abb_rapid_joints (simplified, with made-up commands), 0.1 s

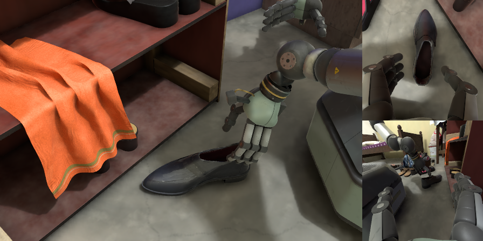R joints 40 14 -103 21 -14 88 114, 435 -56 237, -23 97 -7, 97 23 -4, 126, tips 0 -75 145, 23 74 147, 0 74 147, -23 74 147. L joints -11 23 -38 88 37 -63 151, 365 294 122, 27 36 -89, 80 -61 0, 81, tips 0 49 145, 23 -49 147, 0 -49 147, -23 -49 147. Torso joints 303. Camera 76 804 750, 47 -54 -70, -75 -66 0
T_ROB_R: MoveAbsJ [40.5,13.7,-103.1,20.6,-14.2,88.2,114.1], v10, fine, tool0;
T_ROB_R: g_MoveTo 126.1;
T_ROB_R: Set_thumb [0.0,-75.3,145.1];
T_ROB_R: Set_index [23.0,73.6,146.7];
T_ROB_R: Set_middle [0.0,73.6,146.7];
T_ROB_R: Set_ring [-23.0,73.6,146.7];
T_ROB_L: MoveAbsJ [-11.2,23.2,-38.4,88.3,37.4,-62.6,151.5], v10, fine, tool0;
T_ROB_L: g_MoveTo 81.0;
T_ROB_L: Set_thumb [0.0,49.3,145.3];
T_ROB_L: Set_index [23.0,-49.4,146.9];
T_ROB_L: Set_middle [0.0,-49.4,146.9];
T_ROB_L: Set_ring [-23.0,-49.4,146.9];
Set_torso [302.7];

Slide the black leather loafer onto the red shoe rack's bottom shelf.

T_ROB_L: MoveAbsJ [-10.3,19.6,-34.5,80.2,32.0,-56.5,153.1], v400, fine, tool0;
T_ROB_L: g_MoveTo 71.1;
T_ROB_L: Set_thumb [0.0,45.3,145.3];
T_ROB_L: Set_index [23.0,-46.8,146.9];
T_ROB_L: Set_middle [0.0,-46.8,146.9];
T_ROB_L: Set_ring [-23.0,-46.8,146.9];
